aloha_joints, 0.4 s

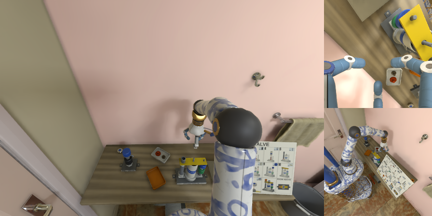R joints 8 25 2 96 -2 59 -118, 526 -54 196, -1 -1 -100, -39 92 0, 54, tips 0 -35 136, 31 17 136, -30 18 136. Torso joints 532. Base. Camera 29 149 776, 83 -1 -55, -2 -100 0
[0.144, 0.433, 0.043, 1.677, -0.030, 1.038, -2.061, 0.38, 0.000, -0.035, 0.136, 0.031, 0.017, 0.136, -0.030, 0.018, 0.136, 0.532, 0.000, 0.000, 0.000]

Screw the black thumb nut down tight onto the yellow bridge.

[0.122, 0.585, 0.060, 1.477, -0.044, 1.079, -2.161, 0.38, 0.000, -0.035, 0.136, 0.030, 0.018, 0.137, -0.030, 0.018, 0.137, 0.532, 0.000, 0.000, 0.000]
